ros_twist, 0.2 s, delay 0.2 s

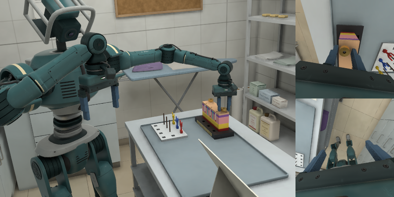R 396 -128 1229, 0 0 -100, 0 -100 0, 110. L 433 609 993, -2 1 -100, -71 -70 1, 36. Base. Camera 1110 -698 1573, -63 70 -33, 75 65 -6

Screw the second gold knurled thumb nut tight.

right_twist: {linear: {x: 0.000, y: 0.000, z: 0.000}, angular: {x: 0.00, y: 0.00, z: 0.00}}
right_gripper: {position: 0.110}
left_twist: {linear: {x: 0.000, y: 0.000, z: 0.000}, angular: {x: 0.04, y: -0.02, z: 2.08}}
left_gripper: {position: 0.036}
cmd_vel: {linear: {x: 0.000, y: 0.000}, angular: {z: 0.00}}
